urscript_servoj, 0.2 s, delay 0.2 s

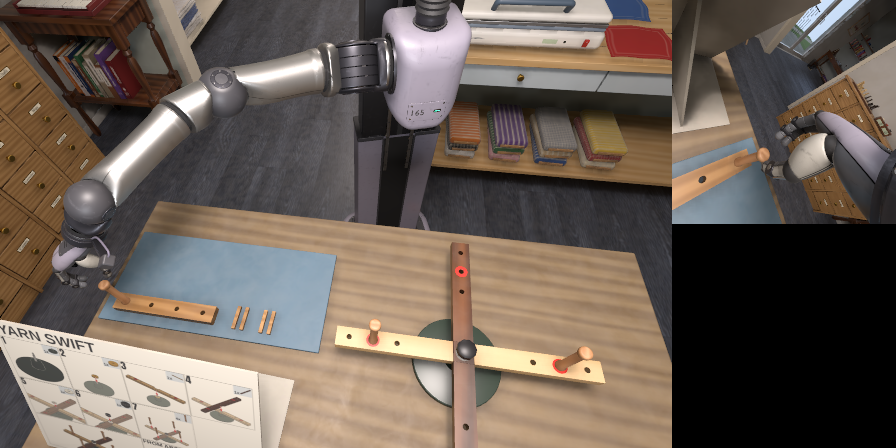R joints 126 72 32 41 -94 -57 50, 412 -715 149, 0 0 -100, 21 -98 0, 33, tips 13 17 105, 20 62 106, 6 62 106, -9 34 56. Torso joints 775. Base. Camera 771 -258 756, -56 3 -83, 11 99 -5
servoj([2.2056, 1.2603, 0.5645, 0.7157, -1.6320, -0.9893, 0.8696])
rq_move(152)
set_thumb([0.013, 0.017, 0.105])
set_index([0.020, 0.062, 0.106])
set_middle([0.006, 0.062, 0.106])
set_ring([-0.009, 0.034, 0.056])
set_torso([0.775])
set_base([0.000, 0.000, 0.0000])

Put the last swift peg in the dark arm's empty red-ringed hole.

servoj([2.1066, 1.2626, 0.5567, 0.7181, -1.5879, -0.9098, 0.9063])
set_base([0.000, 0.000, 0.0001])
